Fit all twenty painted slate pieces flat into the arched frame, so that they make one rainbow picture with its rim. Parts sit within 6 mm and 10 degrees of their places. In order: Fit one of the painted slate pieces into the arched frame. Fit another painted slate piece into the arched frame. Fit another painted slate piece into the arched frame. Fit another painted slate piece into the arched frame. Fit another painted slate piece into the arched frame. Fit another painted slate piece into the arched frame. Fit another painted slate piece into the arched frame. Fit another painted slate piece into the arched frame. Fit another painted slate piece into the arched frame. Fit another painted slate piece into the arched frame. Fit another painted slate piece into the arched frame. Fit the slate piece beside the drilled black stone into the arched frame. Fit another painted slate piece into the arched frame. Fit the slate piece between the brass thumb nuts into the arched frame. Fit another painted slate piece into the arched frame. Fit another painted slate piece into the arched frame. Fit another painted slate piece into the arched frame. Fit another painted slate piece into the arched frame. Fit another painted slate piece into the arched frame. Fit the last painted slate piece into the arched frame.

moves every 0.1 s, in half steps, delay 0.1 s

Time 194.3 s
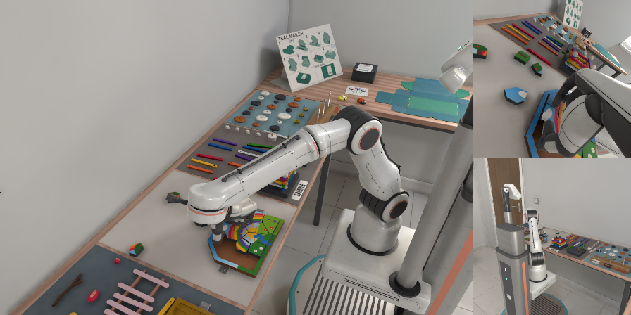C535 R490692434496599510545493589021t525536655i524595656m509564589r485561579l469559572e573611440

Ri500503501
Ri499502501
hold
R501490502r501500500l499500500
R500482500t499503499i500500499m500498517r501496514l501496513
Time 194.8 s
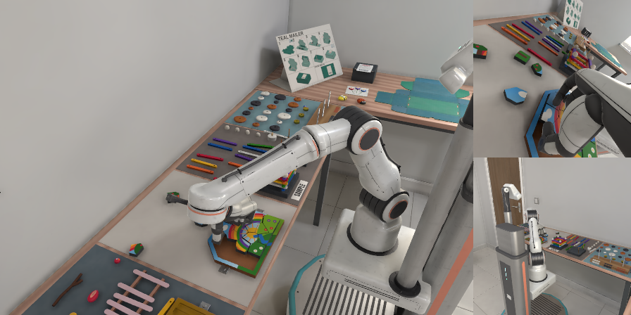C535 R490691434497599510545492589025t525534655i524598657m509564589r485561579l469559572e573611440

R494474499500496500500t499505499i500496499m500498515r501496513l501497511
R485472497500488500500t500507498i501494498m500500507r500499506l501499505
R469478494498476501500t500501500i500499500m500501503r499500503l501500503
R451488490498462501500m500500503l501500502
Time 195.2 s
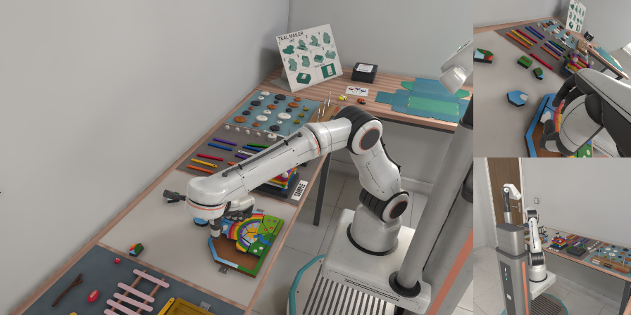C535 R488686433496599510539493592016t524540654i524594656m509562601r486558590l469556581e574611440

R430496486498448501500m500500503
R415498483498436501500m500500501r500500501
R412498483498432501500t500499500m500500501
R412498483498432504500
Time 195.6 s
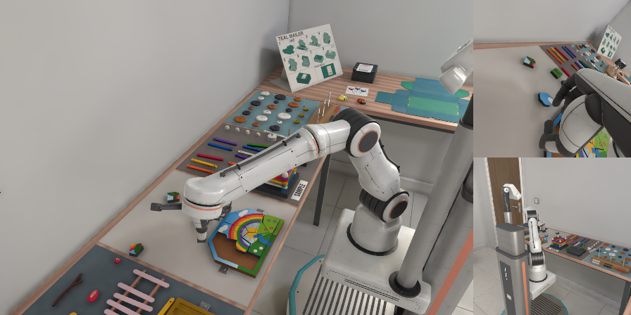C535 R471686430494600507499493600019t524538655i524596656m509562605r486557593l470556584e572612439

R410496482497432505500
R411496481495432504500
R410496482495432504500
R410496482497432505500
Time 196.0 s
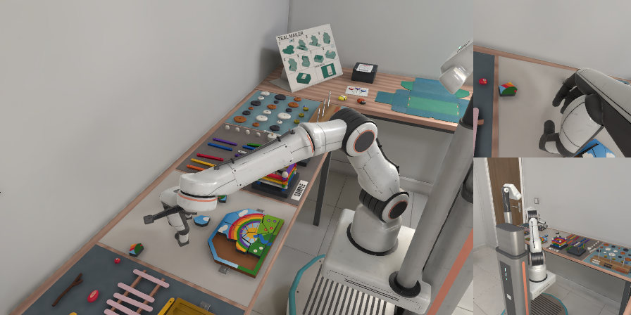C535 R452686425494600502450495587020t524537654i524596656m509561606r486557593l470556584e571613440

R411500484497434505500
R418504483495440504500
R430510486495450504500
R447516491497460505500
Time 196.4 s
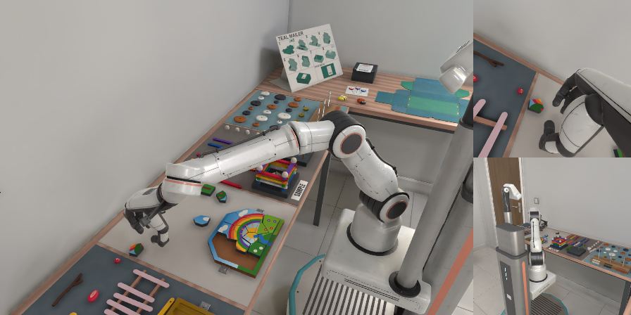C535 R433687421495600498416497555020t524537654i524596656m509561606r486557593l470556584e565615442

R465516494497474505500
R480512498497484505500
R493506498
hold
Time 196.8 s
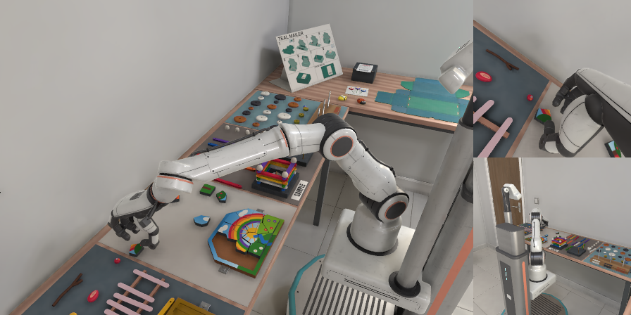C535 R426690420494600496408496539020t524537654i524596656m509562606r486557593l470556584e561618444

R501498502
hold
hold
hold
R503506500
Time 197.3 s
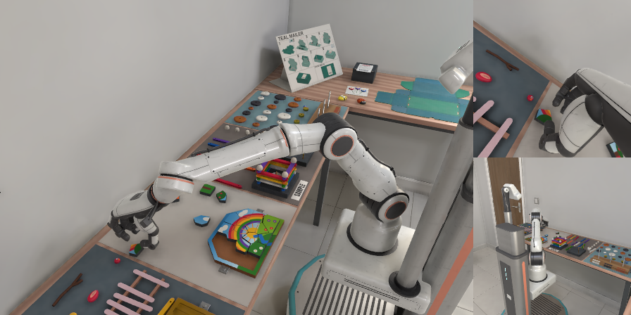C535 R426690420493600495408496539020t524537654i524596656m509562606r486557593l470556584e561618444

R503516500
R503516500
R503508500t500503500i500497500
R503502500t500505500i500495500
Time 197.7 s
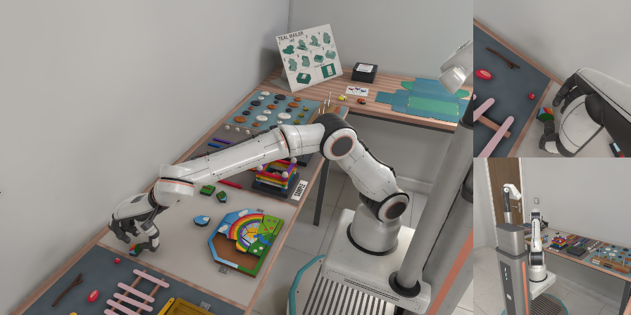C535 R426693420493600495408496539020t524537654i524596656m509562606r486557593l470556584e561618444

hold
R501500502t500503500i500495500
Ri500495500
Rt500497500i500499500
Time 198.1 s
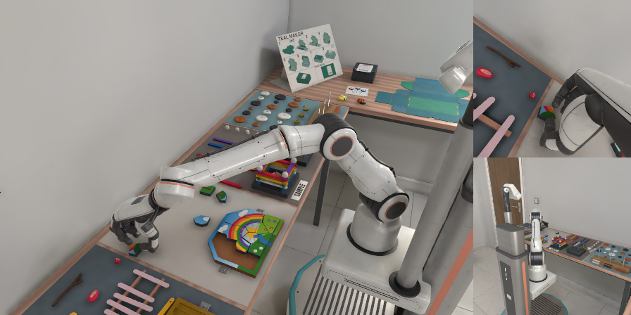C535 R426694420493600495408496539013t524542655i524592657m509561606r486557593l470556584e561618444

R503498500t500501498i500497498m500500498r500500499
Rt500506497i501493496m500500495r500500496l501500496
Rt501507498i501493497
R503494500m500500495r500500496l501501496
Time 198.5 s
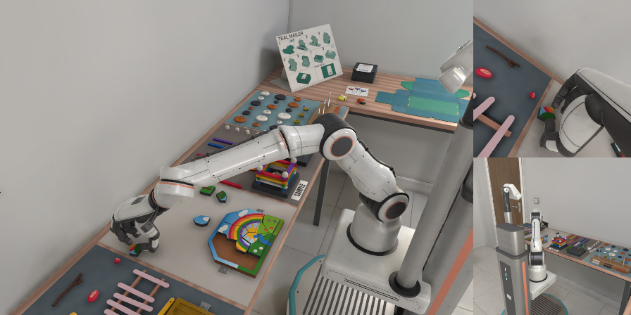C535 R426694420493600495408496539014t524540654i525590656m509562603r486557592l470556583e561618444

R503488500t502508498i501492498m500500495r500500496l501501497
R503480500t502509497i501492497r500501496l500501497
R505472503t502510497i502491497m500500496r500501496l500501497
R509466508500504500500t501506498i501494498m500500496r500501496l500501497
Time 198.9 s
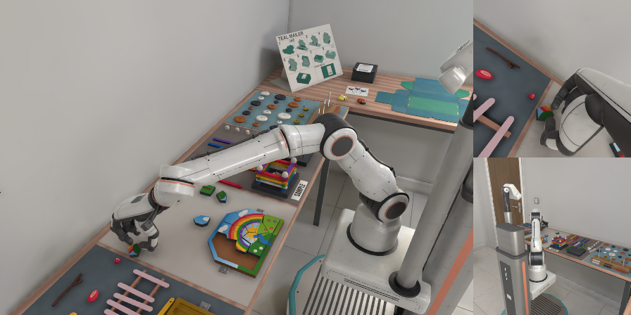C535 R426692420493600495408496539005t525546653i526584654m509562597r486557587l470557578e561618444

R518448514500508500500t500505499i501495499m500500496r500501496l500501497
R523444513500508500500t499497503i499501503m500500511r500499510l501498509
R515464506t499500504i499500504
Rt499501503i499499503
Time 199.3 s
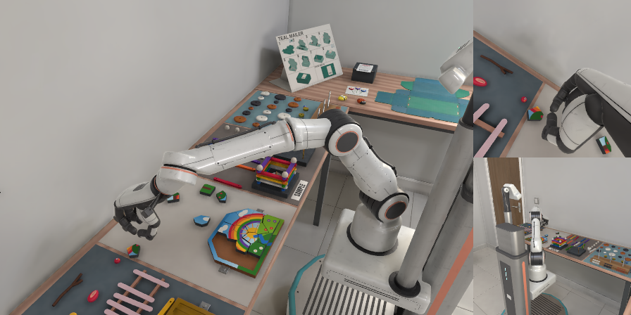C535 R429682422493600495410495543000t525552652i527579654m509561595r486558585l470557577e565615445

R501502502t499505501i500496501l500500502
Rt500505500i501495500
Rt500500499i500502500
R500500497500494500500t500493500i499509500
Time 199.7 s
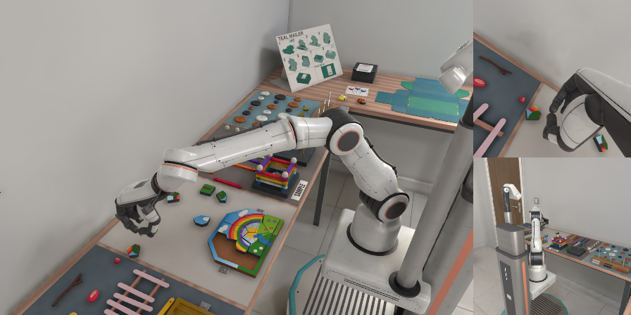C535 R429682422493600496410496543000t524555655i526577657m509561605r486557594l470556585e565615445

R496506495500486500500t500486501i498515500
R492514496500474500500t500484500i498515499
R488518494498464501500
R485520491498460501500i499505500
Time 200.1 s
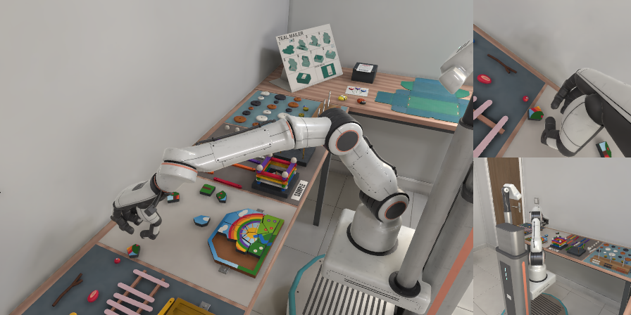C535 R428684421494600495406496533012t524542655i525591657m509562605r486557594l470556585e564615446

R485520491498460501500
R489516493498464501500
R491514495498470501500
R493508495498480501500
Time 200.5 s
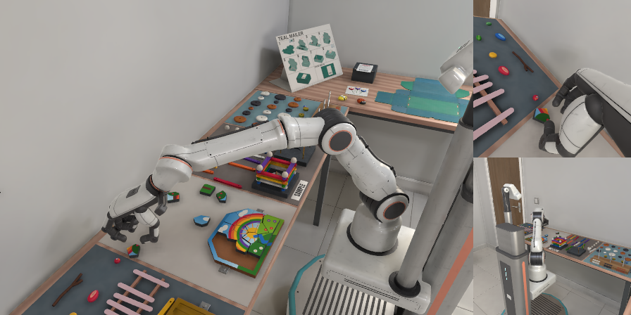C535 R425689419496600494400496505020t524537654i524596657m509562605r486557594l470556585e561617449

R498504497498488501500
R500500500498494501500
R501500502
hold
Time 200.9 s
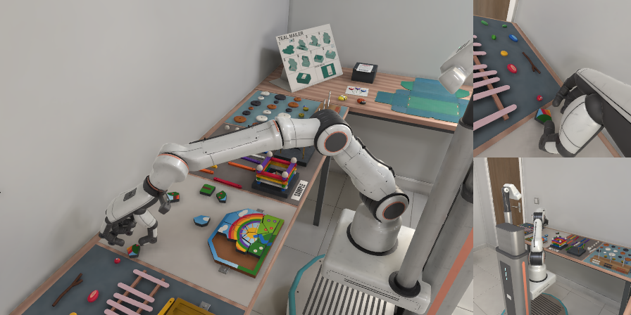C535 R423690418497600494400496494020t524537654i524596657m509562605r486557594l470556585e560618449

hold
R503506500
R503514500
R502514499
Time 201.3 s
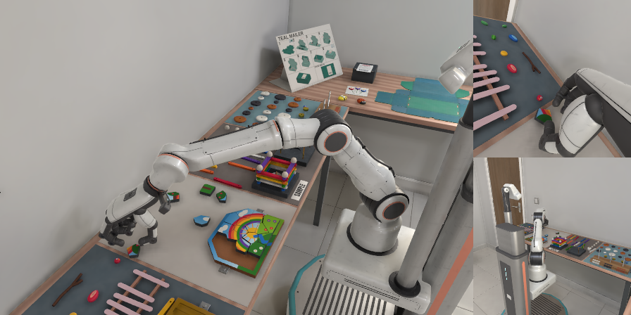C535 R423691418496600493400496494020t524537654i524596657m509562605r486557594l470556585e560618450

R502508499t500504501i500497500
R503504500t500507500i501495500
Rt500506500i501495500
Rt500503500i501495500
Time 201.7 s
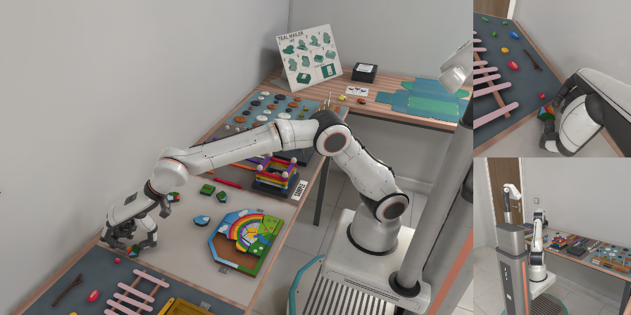C535 R423694418496600493400496494016t524540655i524593657m509562605r486557594l470556585e559619449

Rt500497500i500499500
R503498500t500501499i500496498m500500498r500500498l500500498
Rt501505497i501493496m500499495r500500496l501500496
Rt501511496i502489495r500500496
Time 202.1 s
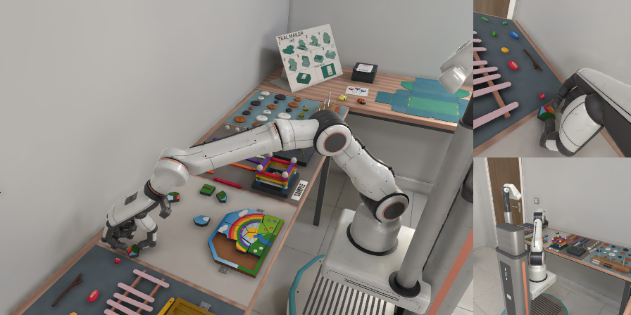C535 R423694418496600493400496494014t524541655i525590657m509562605r486557594l470556585e559619449

Ri502489496m500500495r500500496l501501496
R503496500m500500495r500500496l501501496
R501488502r500500496
R504480502m500500496r500501496l500501497
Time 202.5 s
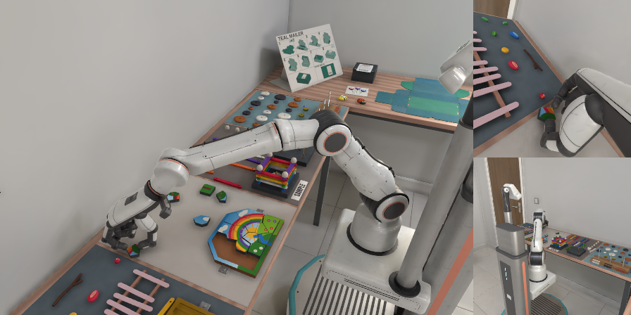C535 R423694418496600493400496494013t523541655i525590657m509561598r486557588l470557579e559619449

R518472504498502501500t503511496m500500496r499501496l500500497
R535468503m500500496r499501496l500501497
R562466504500502500500m500501497r499501496l500501497
R586472506500506500500
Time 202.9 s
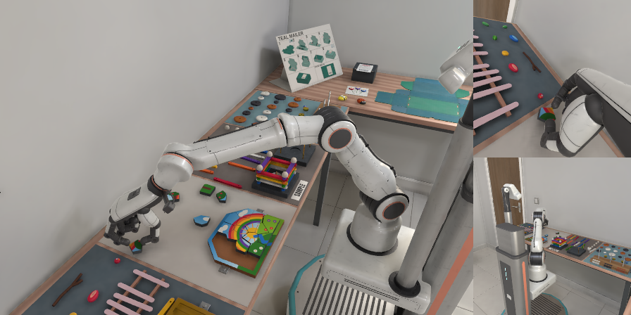C535 R427689419496600493400495495013t523541655i525590657m509561593r486558583l470557575e564615450

R603480508498512501500m500502498r500502498l500501498
R614490509500518500500
R605498507502524499500
R595500504500530497500m500501499r499502499
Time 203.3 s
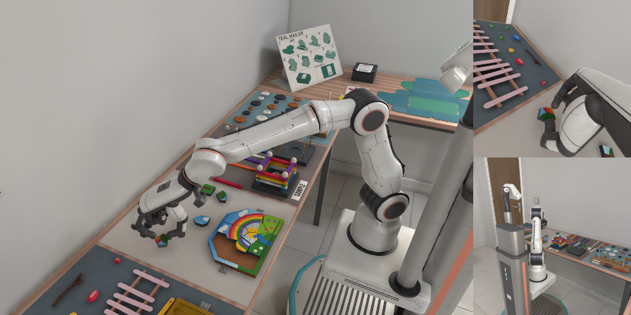C535 R447685420493599492400493503014t523541655i525590657m509563590r486559580l469559573e584604453

R581500502500536497500
R572498501500542497500
R566498499502548496500
R561498500503556498500
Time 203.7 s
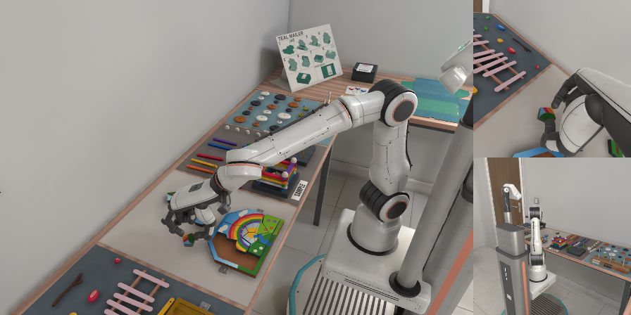C535 R466685420491599493405493529015t523541655i525590657m509564589r485561580l469559572e599599455

R557500498503564498500
R549498497502568499500
R543500497503570498500
R539500495502570496500
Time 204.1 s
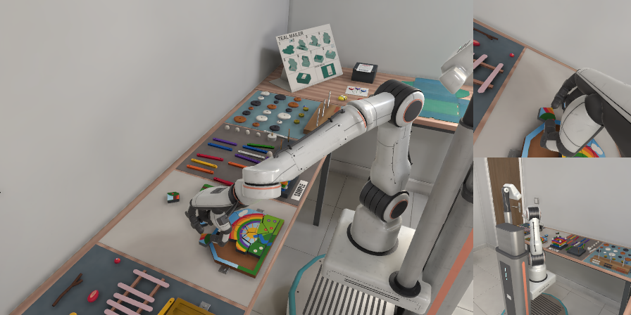C535 R478685420488599497428493569015t523541655i525590657m509564589r485561580l469559572e601599452

R533500494502570496500
R529500495502570496500
R525502493502570496500
R524502491502572496500
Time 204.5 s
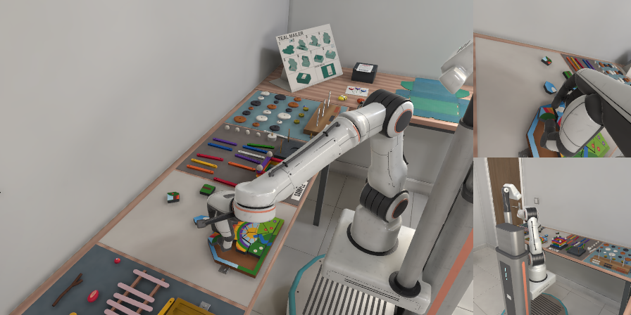C535 R485685420488599503473493596015t523541655i525590657m509564589r485561580l469559572e591603444

R521502494502570496500
R519502495502570496500
R518502496502566496500
R516502495500564497500
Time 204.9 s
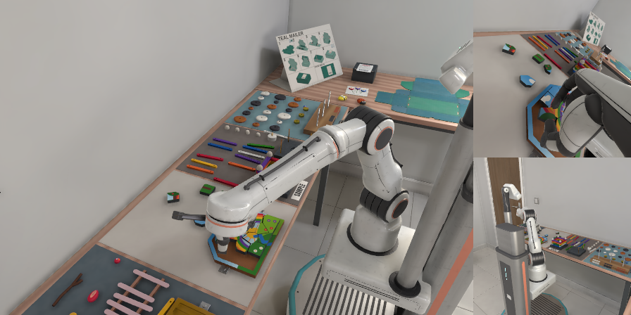C535 R490685419492599509525493597015t523541655i525589657m509564589r485561580l469559572e578610436

R513502497500554497500
R510504497500546497500
R509510498500532500500
R506516498500520500500
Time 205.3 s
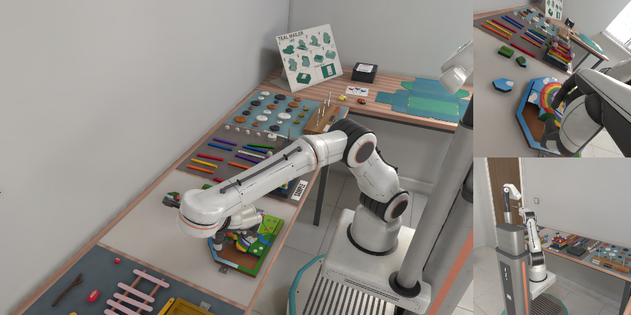C535 R494685419498599512562492578015t523541655i525589657m509564589r485561580l469559572e568617433

R506510501499510498500
R501504502
hold
hold
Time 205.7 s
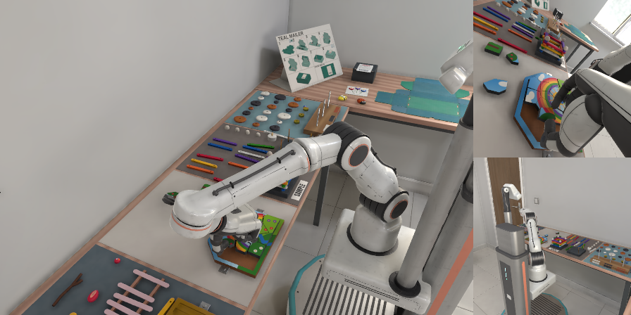C535 R494687418499599512569492572015t523541655i525589657m509564589r485561580l469559572e566618433

hold
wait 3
Rt504511496
hold
hold
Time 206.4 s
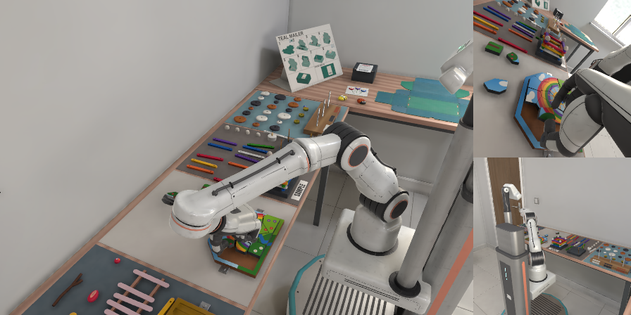C535 R494687418499599512569492572015t524540655i525589657m509564589r485561580l469559572e566618433

R501506502502504503500
R500512500504506505500
R502514499
R503512500
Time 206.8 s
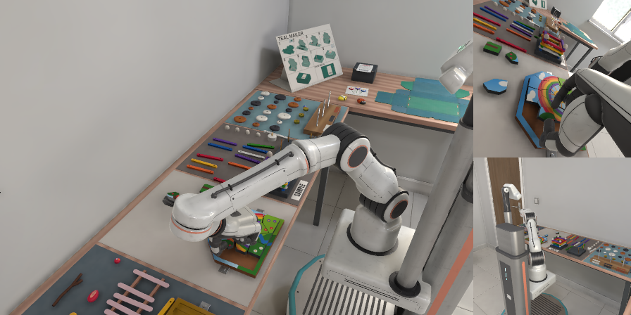C535 R494689418498599514571492570015t525540655i525589657m509564589r485561580l469559572e565619432

R507508502
R508504501t501509496i501493497
R507500499t500503499i500497499
R506502501t500499500i500501500
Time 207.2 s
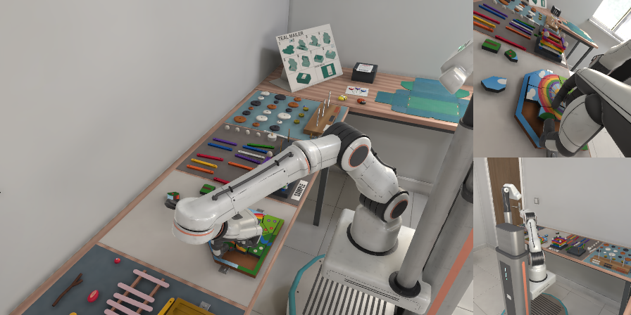C535 R495691418497599514571492570015t525540655i525590657m509564589r485561580l469559572e566618432

Rt500498500
Rt500497500i500503500
Rt499497500i499505500m500499503r500499502l500499502
Rt499499500m500498509r500499505l501498505
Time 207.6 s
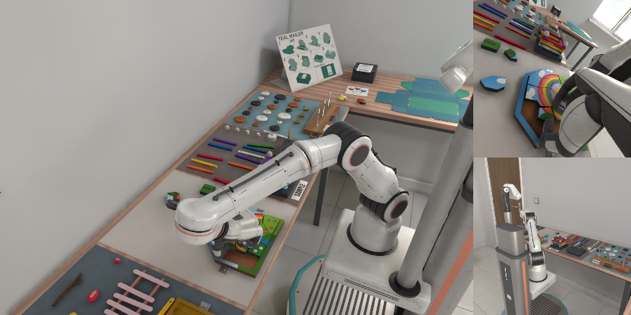C535 R495692418497599514571492570018t525538655i525591657m509564589r485561580l469559572e566618433

Rm500497511r500498505l500498504
Rt500501500m500499510r500498509l501498507
Rm500500507l501500505
Rr500499507l501500504
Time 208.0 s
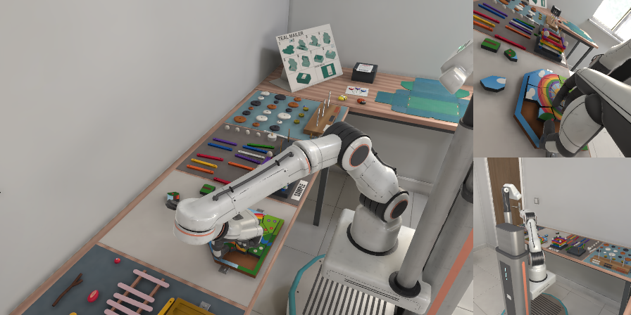C535 R495692418497599514571492570018t524538655i524595657m509561602r486558588l469556580e566618433

Rm500500503r500500503l501500502
Rr500500503l500500502
Rl500500502
Rl501499502
Rl501499501
hold
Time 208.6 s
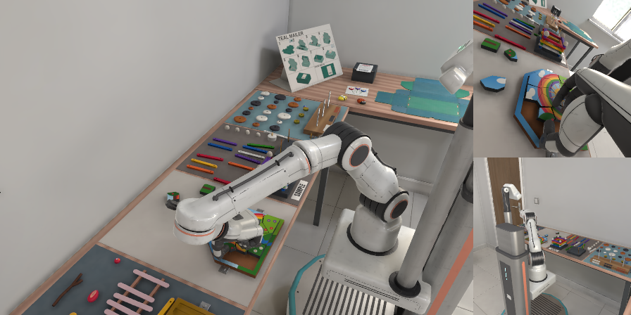C535 R495692418497599514571492570018t524538655i524595657m509561605r486557594l470556584e566618433

R504494502
R503486500
R506478508500498500500t500497500i500503500
R513474520500492500500
R524474540500484500500
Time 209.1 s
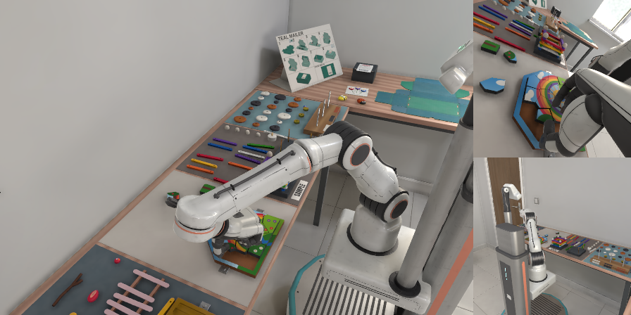C535 R496689419497599514570492571019t524538655i524596657m509561605r486557594l470555584e567617433

R533482558500474500500
R533480574499464498500
R523464587499454498500
R499452595500448500500
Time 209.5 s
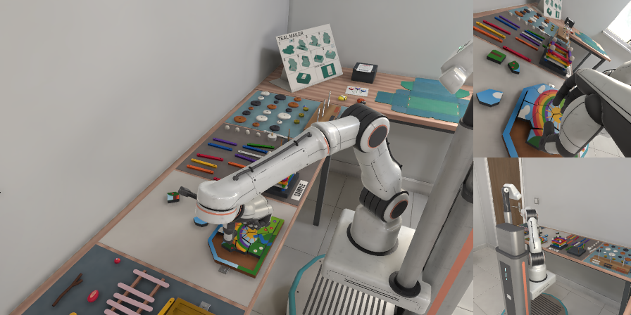C535 R501685430495599512555493583022t524536655i524598657m509561605r486557594l470555584e580608441

R467452597500442500500
R437462588500444500500
R413472574500452500500
R397486561500460500500
